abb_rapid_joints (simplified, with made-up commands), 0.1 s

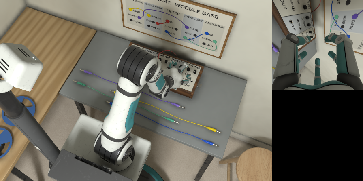R joints 9 22 141 -1 -37 55, 580 -83 1020, 80 -13 -59, 21 -86 46, 73, tips 0 -45 147, 42 -14 147, 26 36 147, -26 36 147, -42 -13 147. Torso joints 767. Base. Camera -238 -257 2347, 43 22 -88, 41 -91 -3
MoveAbsJ [9.4,22.5,141.0,-0.6,-37.3,55.3], v10, fine, tool0;
g_MoveTo 73.2;
Set_thumb [0.0,-45.1,147.0];
Set_index [42.3,-13.7,147.0];
Set_middle [25.9,35.6,146.9];
Set_ring [-26.2,36.3,146.9];
Set_little [-42.4,-13.5,147.0];
Set_torso [766.8];
Set_base [0.0,0.0,0.0];

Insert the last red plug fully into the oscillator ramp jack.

MoveAbsJ [12.9,27.7,135.8,-23.5,-42.8,67.7], v1000, fine, tool0;
g_MoveTo 73.6;
Set_thumb [0.0,-45.4,146.9];
Set_index [42.8,-13.7,146.9];
Set_middle [25.7,35.2,146.8];
Set_ring [-26.3,36.7,146.9];
Set_little [-42.8,-13.5,146.9];
Set_base [-0.1,0.1,0.0];
